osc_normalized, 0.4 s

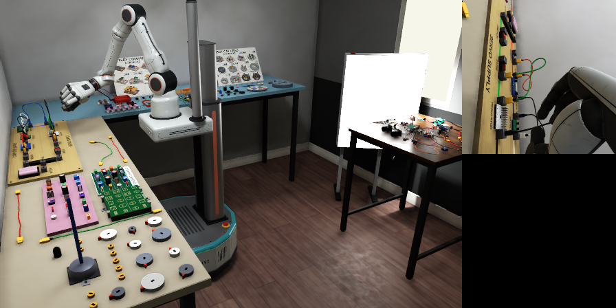R 535 -238 972, 75 -16 -64, 46 82 33, 5, tips 24 48 155, 25 86 157, 9 62 105, -14 57 94, -30 56 84. Base. Camera 625 1871 1516, -42 -82 -39, -89 46 -2

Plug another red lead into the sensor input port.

[0.001, 0.001, 0.000, 0.000, 0.000, 0.000, 0.94, 0.000, 0.000, 0.000, 0.000, 0.000, 0.000, 0.000, 0.000, 0.000, 0.000, 0.000, 0.000, 0.000, 0.000, 0.000, 0.006, 0.252, 0.000]
